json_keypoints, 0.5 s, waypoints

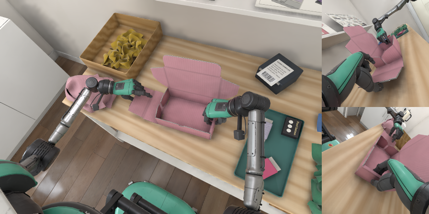R 559 -139 45, 1 0 -100, -11 99 0, 5, tips 15 38 124, 24 58 124, 4 57 123, -10 43 56, -22 42 51. L 540 182 48, 22 -53 -82, -31 76 -57, 47, tips 13 -4 123, 15 -89 125, 6 -43 74, -10 -40 66, -21 -39 60. Base. Camera 273 -211 776, 31 36 -88, 46 -87 -19
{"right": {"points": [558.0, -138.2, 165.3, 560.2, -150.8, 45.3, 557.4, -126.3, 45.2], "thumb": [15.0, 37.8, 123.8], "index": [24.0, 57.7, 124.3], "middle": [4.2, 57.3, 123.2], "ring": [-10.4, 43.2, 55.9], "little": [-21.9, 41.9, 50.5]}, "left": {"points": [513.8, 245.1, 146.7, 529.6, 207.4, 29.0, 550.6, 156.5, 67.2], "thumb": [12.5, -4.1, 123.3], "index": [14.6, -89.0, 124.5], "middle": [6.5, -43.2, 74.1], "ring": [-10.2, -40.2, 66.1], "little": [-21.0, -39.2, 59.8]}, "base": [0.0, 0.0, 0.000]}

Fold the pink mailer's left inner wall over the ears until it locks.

{"right": {"points": [557.9, -137.9, 164.4, 560.5, -153.4, 44.4, 556.9, -121.7, 44.4], "thumb": [15.0, 34.2, 122.5], "index": [24.2, 61.3, 124.3], "middle": [4.6, 60.9, 123.3], "ring": [-10.2, 42.5, 56.3], "little": [-21.1, 41.1, 51.2]}, "left": {"points": [513.9, 244.2, 146.2, 529.8, 206.1, 28.8, 550.6, 155.9, 66.5], "thumb": [13.1, -4.8, 123.5], "middle": [6.5, -43.2, 74.2], "ring": [-10.3, -40.1, 66.1], "little": [-21.4, -39.3, 59.0]}, "base": [-0.1, 0.1, 0.001]}
